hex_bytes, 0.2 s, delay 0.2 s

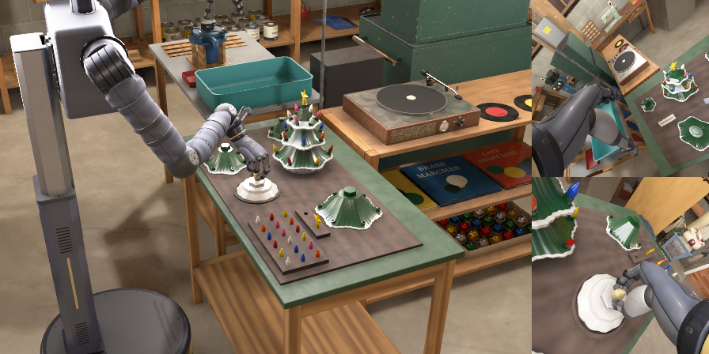R -35 1162 1943, 0 100 0, 85 0 -52, 15, tips 14 31 124, 24 60 125, 6 61 125, -10 43 56, -22 41 51. L -146 729 2264, 0 100 0, -94 0 -35, 96, tips 15 12 123, 21 -106 124, 4 -106 125, -13 -107 122, -28 -104 102. Base. Camera 2037, 0 52 86, 100 1 0

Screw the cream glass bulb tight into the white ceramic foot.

800800800800800800D207E975C82380C86481980785481E800800800800800800800800800800800800000800800800800800800800800800800800800800800800800800800
